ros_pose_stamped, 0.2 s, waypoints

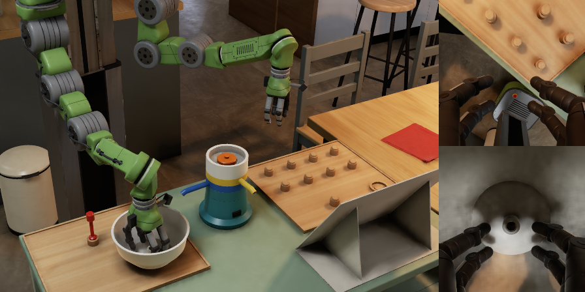R 621 -238 46, -1 0 -100, 99 12 -1, 52, tips 18 -34 146, 18 34 146, -18 34 146, -18 -35 146. L 494 368 182, 0 0 -100, 49 -87 0, 46, tips 18 31 147, 18 -31 147, -18 -30 146, -18 30 146. Base. Camera 1677 -914 1144, -64 56 -53, 65 76 2
right_pose: {position: {x: 0.6207, y: -0.2377, z: 0.0463}, orientation: {x: -0.662, y: -0.749, z: 0.003, w: 0.002}}
right_gripper: {position: 0.0521}
right_thumb: {thumb_x: 0.0184, thumb_y: -0.0343, thumb_z: 0.1460}
right_index: {index_x: 0.0184, index_y: 0.0338, index_z: 0.1462}
right_middle: {middle_x: -0.0184, middle_y: 0.0343, middle_z: 0.1463}
right_ring: {ring_x: -0.0184, ring_y: -0.0345, ring_z: 0.1464}
left_pose: {position: {x: 0.4942, y: 0.3682, z: 0.1822}, orientation: {x: -0.967, y: -0.253, z: 0.000, w: 0.001}}
left_gripper: {position: 0.0460}
left_thumb: {thumb_x: 0.0184, thumb_y: 0.0308, thumb_z: 0.1466}
left_index: {index_x: 0.0184, index_y: -0.0312, index_z: 0.1467}
left_middle: {middle_x: -0.0184, middle_y: -0.0302, middle_z: 0.1463}
left_ring: {ring_x: -0.0184, ring_y: 0.0301, ring_z: 0.1460}
base: {forward: 0.0000, left: 0.0000, turn_left: 0.000}

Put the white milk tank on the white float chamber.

right_pose: {position: {x: 0.6209, y: -0.2375, z: 0.0345}, orientation: {x: -0.661, y: -0.750, z: 0.000, w: -0.001}}
right_gripper: {position: 0.0522}
right_thumb: {thumb_x: 0.0184, thumb_y: -0.0346, thumb_z: 0.1461}
right_index: {index_x: 0.0184, index_y: 0.0340, index_z: 0.1463}
right_middle: {middle_x: -0.0184, middle_y: 0.0340, middle_z: 0.1464}
right_ring: {ring_x: -0.0184, ring_y: -0.0346, ring_z: 0.1463}
left_pose: {position: {x: 0.4938, y: 0.3682, z: 0.1824}, orientation: {x: -0.967, y: -0.253, z: 0.000, w: 0.001}}
left_gripper: {position: 0.0458}
left_thumb: {thumb_x: 0.0183, thumb_y: 0.0312, thumb_z: 0.1467}
left_index: {index_x: 0.0184, index_y: -0.0314, index_z: 0.1465}
left_middle: {middle_x: -0.0184, middle_y: -0.0299, middle_z: 0.1465}
left_ring: {ring_x: -0.0184, ring_y: 0.0296, ring_z: 0.1462}
